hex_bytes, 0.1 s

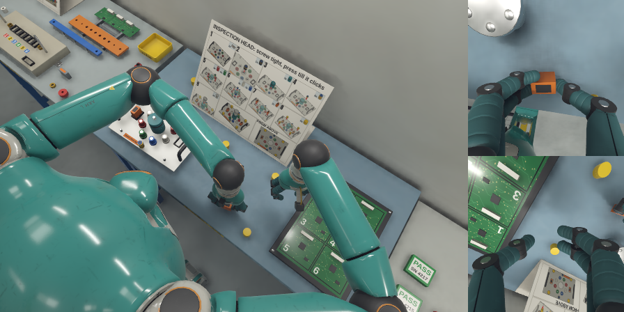R 171 776 258, 0 100 0, -100 0 1, 30, tips 0 -24 145, 12 23 147, -12 23 147. L 2 864 251, 0 100 0, 88 0 -47, 22, tips 0 19 144, 12 -16 144, -12 -23 147. Base. Camera 897, 2 90 43, 100 -2 0

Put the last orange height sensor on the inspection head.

800800800800800800C3580080080080080080080080080081B7D572C8027FE8A1F2B8008008008007E68158008197F9800800800
